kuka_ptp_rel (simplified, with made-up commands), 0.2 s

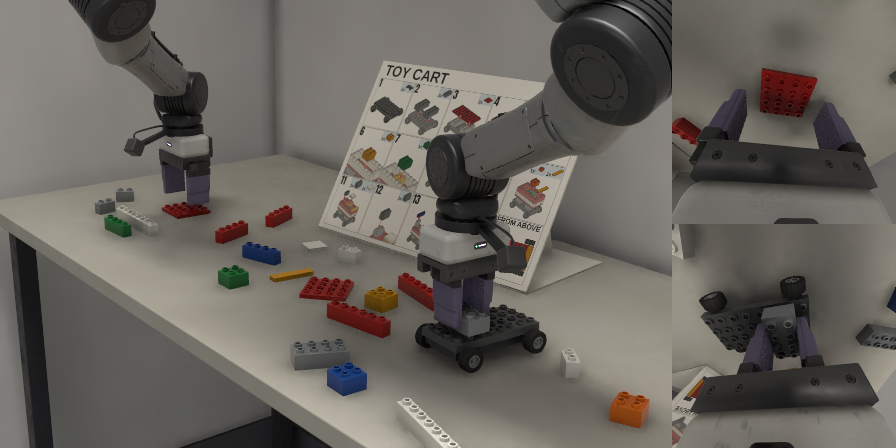R joints 42 23 -117 101 30 -65 -11, 212 -76 58, 0 0 -100, -91 -42 0, 31. L joints -44 8 53 77 45 -60 -40, -113 569 38, 1 0 -100, -45 89 0, 84. Torso joints 571. Base. Camera -76 -1112 488, 13 95 -29, 99 -13 0

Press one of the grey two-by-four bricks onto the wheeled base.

R: PTP_REL {A1 -0.43, A2 -0.34, A3 -0.02, A4 -1.14, A5 -0.13, A6 0.66, A7 -0.22}
R: GRIP(0.0)
